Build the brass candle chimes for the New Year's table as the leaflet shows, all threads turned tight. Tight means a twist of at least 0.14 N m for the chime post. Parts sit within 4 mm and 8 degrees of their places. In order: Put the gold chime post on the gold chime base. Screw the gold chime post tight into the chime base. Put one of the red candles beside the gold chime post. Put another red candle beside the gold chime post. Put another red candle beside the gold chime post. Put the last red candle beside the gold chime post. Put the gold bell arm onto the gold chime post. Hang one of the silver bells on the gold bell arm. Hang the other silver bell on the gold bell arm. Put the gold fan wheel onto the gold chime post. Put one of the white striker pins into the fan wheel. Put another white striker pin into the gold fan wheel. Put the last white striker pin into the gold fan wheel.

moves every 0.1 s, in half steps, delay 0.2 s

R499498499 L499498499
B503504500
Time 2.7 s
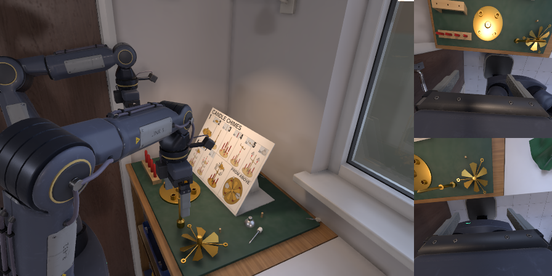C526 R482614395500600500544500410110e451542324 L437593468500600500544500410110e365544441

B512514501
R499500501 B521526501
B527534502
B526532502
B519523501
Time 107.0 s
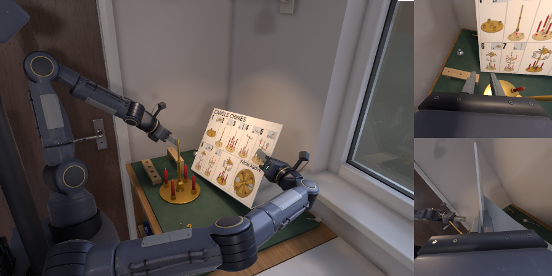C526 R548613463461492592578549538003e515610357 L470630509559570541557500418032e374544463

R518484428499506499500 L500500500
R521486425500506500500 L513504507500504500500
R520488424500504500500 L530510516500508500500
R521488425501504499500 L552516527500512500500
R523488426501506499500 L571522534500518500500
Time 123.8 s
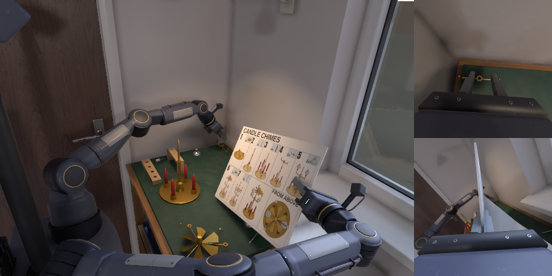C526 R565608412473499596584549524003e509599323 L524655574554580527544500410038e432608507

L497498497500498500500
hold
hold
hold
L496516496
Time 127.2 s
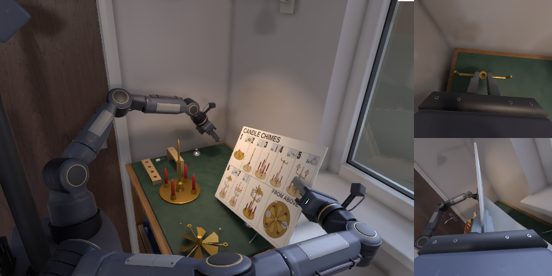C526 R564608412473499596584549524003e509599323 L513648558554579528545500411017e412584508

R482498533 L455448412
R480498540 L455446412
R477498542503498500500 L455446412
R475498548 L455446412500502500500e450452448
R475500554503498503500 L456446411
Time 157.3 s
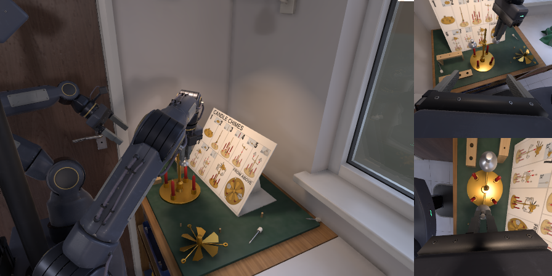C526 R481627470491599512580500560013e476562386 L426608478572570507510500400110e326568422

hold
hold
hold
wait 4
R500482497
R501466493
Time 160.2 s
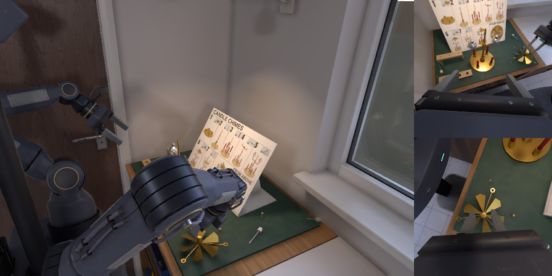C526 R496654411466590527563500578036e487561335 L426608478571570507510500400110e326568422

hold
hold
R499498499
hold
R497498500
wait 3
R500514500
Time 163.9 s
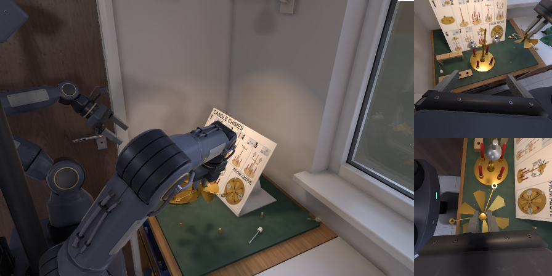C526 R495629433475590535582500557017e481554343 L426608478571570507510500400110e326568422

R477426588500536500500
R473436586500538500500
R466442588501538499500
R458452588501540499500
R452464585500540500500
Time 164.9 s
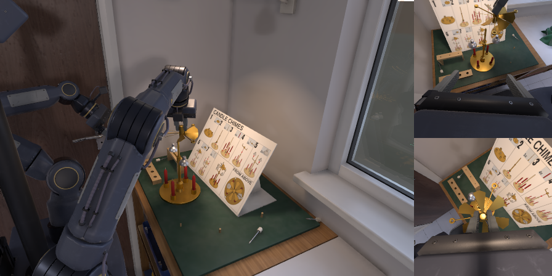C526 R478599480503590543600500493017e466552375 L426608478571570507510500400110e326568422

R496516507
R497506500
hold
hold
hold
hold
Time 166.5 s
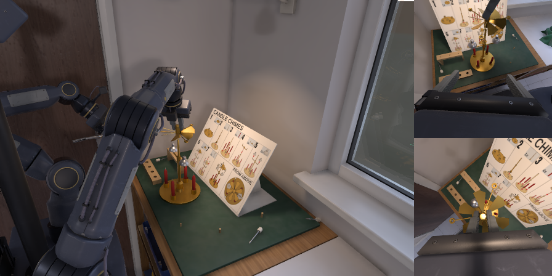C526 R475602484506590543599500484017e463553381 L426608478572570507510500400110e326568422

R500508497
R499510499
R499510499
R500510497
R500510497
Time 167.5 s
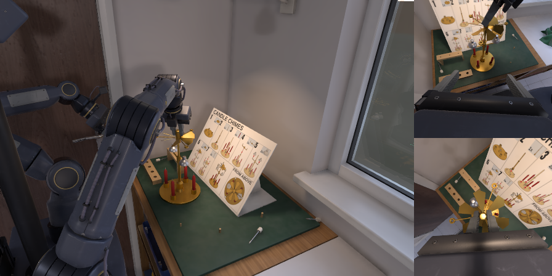C526 R475608484506590543599500484017e464553381 L426608478572570507510500400110e326568422

R500508497
hold
hold
hold
R500500497500500500513
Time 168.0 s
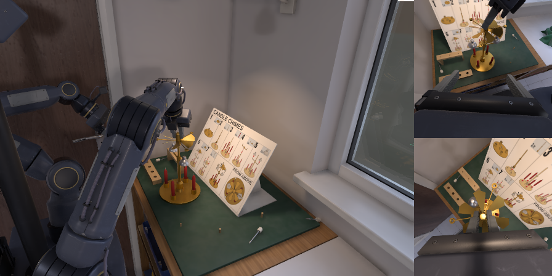C526 R475610484506590543599500484017e464553381 L426608478572570507510500400110e326568422

hold
hold
hold
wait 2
R499482496
R499466496
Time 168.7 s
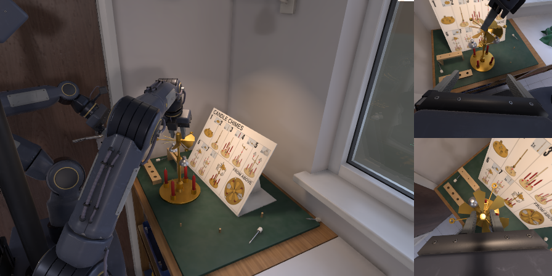C526 R475611484506590543599500484030e464553381 L426608478572570507510500400110e326568422

R501456493
R507454484
R517446463
R531446443500502500497
R549474431496506501500
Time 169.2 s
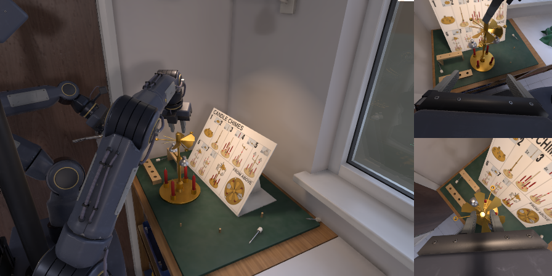C526 R475604483506590543599500484030e463552380 L426608478572570507510500400110e326568422

R566508428492510503500
R575538433489512503500
R576556441487514501500
R575566448486516503500
R572570453486516503500
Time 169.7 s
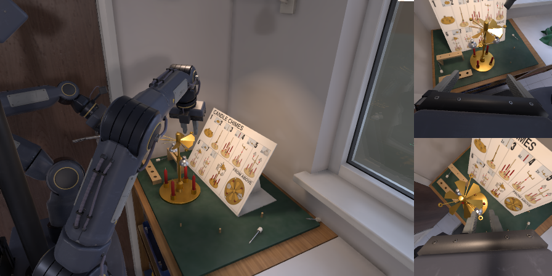C526 R490600467508592538598501478027e467549368 L426608478572570507510500400110e326568422

R571572455487516504500
R572574453487516504500
R571570455487516504500
R571572455487516504500
R569570456487516504500
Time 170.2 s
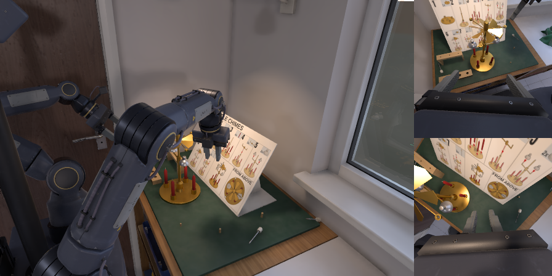C526 R509619454509596526593501464027e473553368 L426608478572570507510500400110e326568422

R571572455487516504500
R569570453489516506500
R568570455489514506500
R568572455487514507500
R569572456487516507500
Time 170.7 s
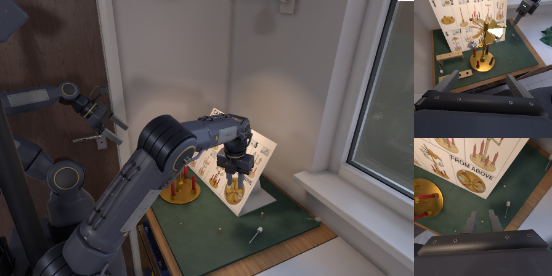C526 R526636444507599514588500452027e483560371 L426608478572570507510500400110e326568422

R566568456490516507500
R559564460492514506500
R540552472493510504500
R521540484
R506520494
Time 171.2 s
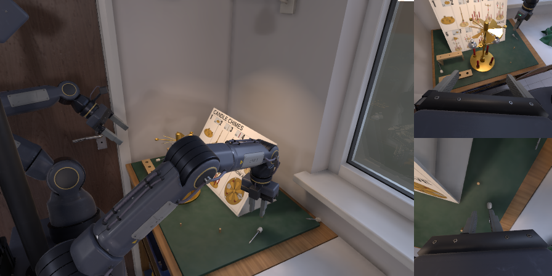C526 R546657431501600502580500439027e494574376 L426608478571570507510500400110e326568422

hold
hold
hold
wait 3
R497498500
hold
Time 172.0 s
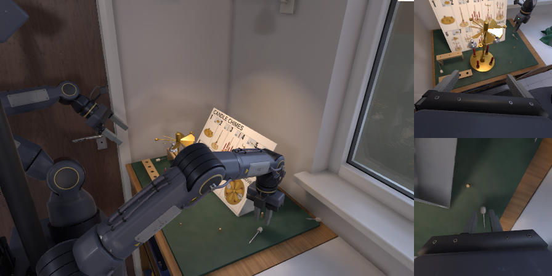C526 R549663430500600500578500438027e497578377 L426608478571570507510500400110e326568422

hold
hold
R499512499
R499524499500502500500
R497534497
R499532499
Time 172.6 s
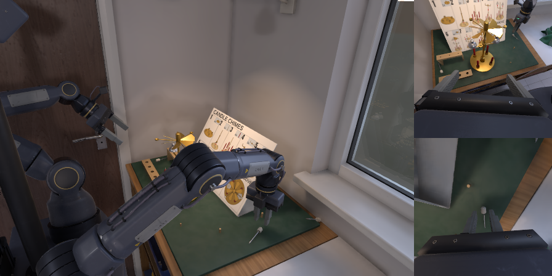C526 R549663430500600500578500438027e497578377 L426608478571570507510500400110e326568422

R499530499
R499524499
R500512497500500500500
hold
hold
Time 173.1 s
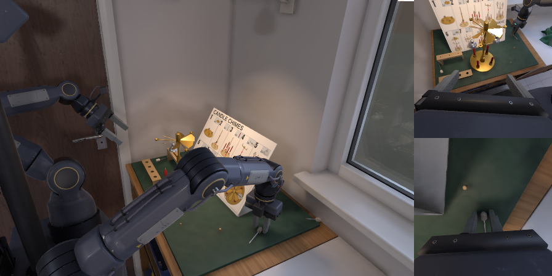C526 R549672430500600500578500437027e499581378 L426608478571570507510500400110e326568422

R497498500500500500481
hold
hold
hold
hold
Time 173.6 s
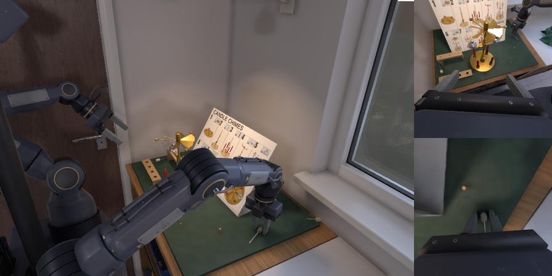C526 R549672430500600500578500437022e499582379 L426608478571570507510500400110e326568422

hold
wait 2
R500480497
R499458499
R490436504506496497500
R482428510511492492500
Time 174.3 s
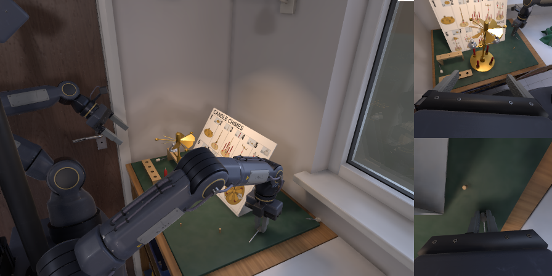C526 R549670430500600500578500437014e498581378 L426608478571570507510500400110e326568422

R467430518517488486500
R458438525523484483500
R453442530528482483500
R451444530531480483500
R451444530530480484500
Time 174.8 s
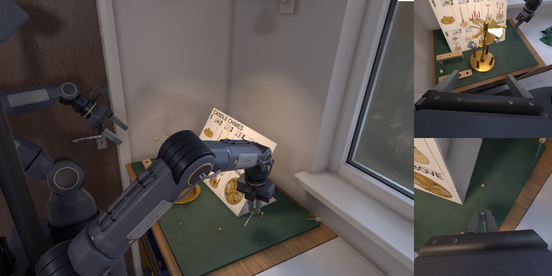C526 R542653435510598515584500445014e491568371 L426608478571570507510500400110e326568422

R451442530530482484500
R451442530531482486500
R449444528531482486500
R449442528531482489500
R446440531533480490500
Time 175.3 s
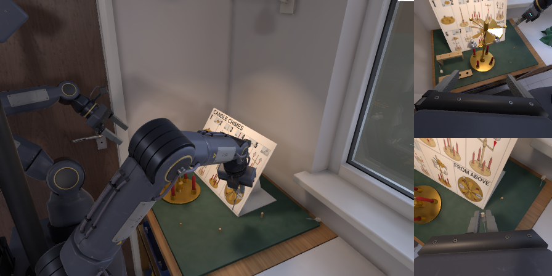C526 R530640442518589541591500459014e482556357 L426608478571570507510500400110e326568422

R448442530533480490500
R448440530533482490500
R449440528533482493500
R445440530534480494500
R446440528534480494500
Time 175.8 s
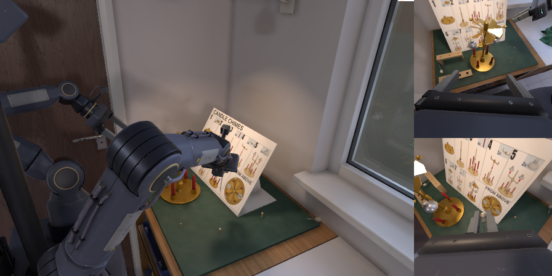C526 R515623451517569570597500477014e477552345 L426608478572570507510500400110e326568422

R446440528533480496500
R445440527534482497500
R445440527535482499500
R446440525534482500500
R448442524531482500500
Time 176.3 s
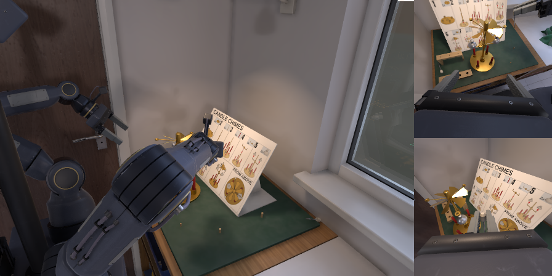C526 R500607459505544590600500494014e482556334 L426608478572570507510500400110e326568422

R455450520528484500500
R460456517524486501500
R465462516521488501500
R466468514520488503500
R473490510516490501500
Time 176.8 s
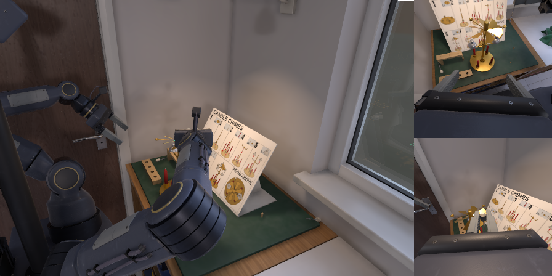C526 R489594464492520598600500508014e494569330 L426607478572570507510500400110e326568422

R482510504511494500500
R490510501
R494504500
hold
hold
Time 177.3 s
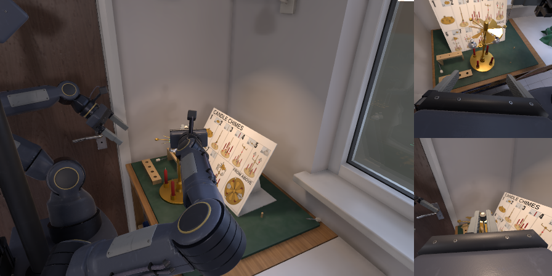C526 R484593466486510599599500514014e502579331 L426608478571570507510500400110e326568422

hold
hold
R500504497503500500500
R501510496504500501500
R500514497
R499516499
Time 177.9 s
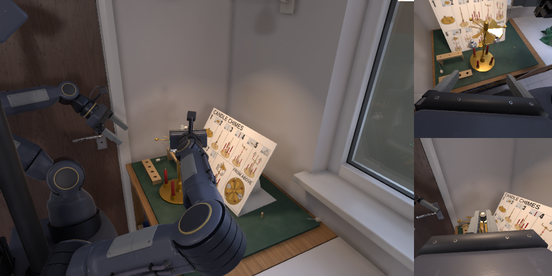C526 R484593466486509599599500514014e503580331 L426608478572570507510500400110e326568422

R499524499
R499532499
R499538499
R499540499
R499542499
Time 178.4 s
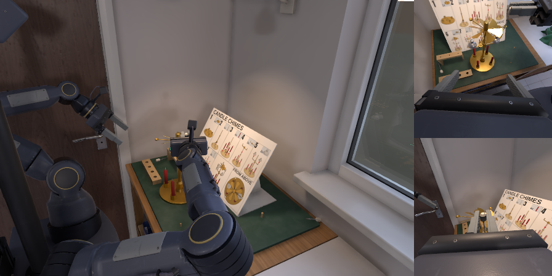C526 R484600466486508599599500514014e506586332 L426608478571570507510500400110e326568422

R499538499
R499528499
R499516499
R499508499
hold
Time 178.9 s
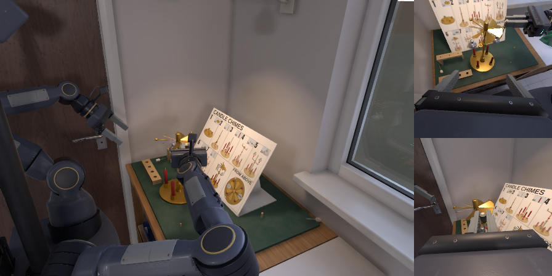C526 R484610466486508599599500514014e510594333 L426608478571570507510500400110e326568422

hold
hold
R499498499500500500513
hold
hold
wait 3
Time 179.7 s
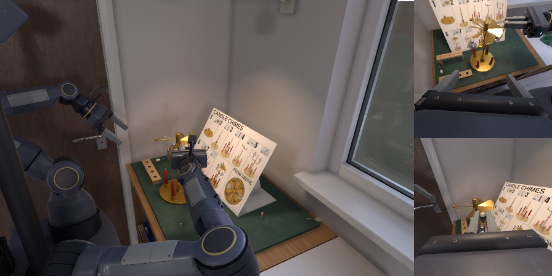C526 R484610466486508599599500514014e510594333 L426608478571570507510500400110e326568422

hold
hold
R500486486
R507476470
R527482459497506500500
R549498453492516500505
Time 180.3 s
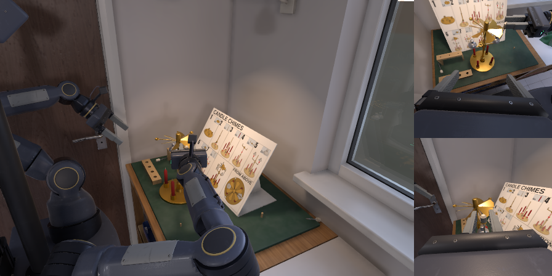C526 R484609465486508599599500514027e510594332 L426608478571570507510500400110e326568422

R572520453484524499500
R586538456482530499500
R596546460480532500500
R598546465480532503500
R598546470480532503500
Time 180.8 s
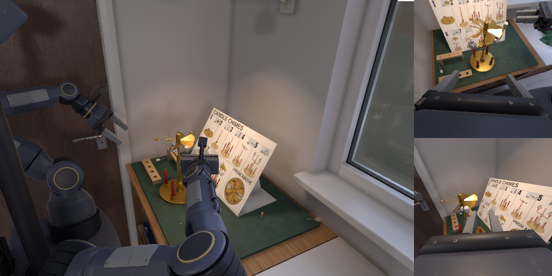C526 R496610455499516599600500501027e501583320 L426607478572570507510500400110e326568422

R599548477479534504500
R598548482480534506500
R598546484480534506500
R598546487482534507500
R599546489480534508500
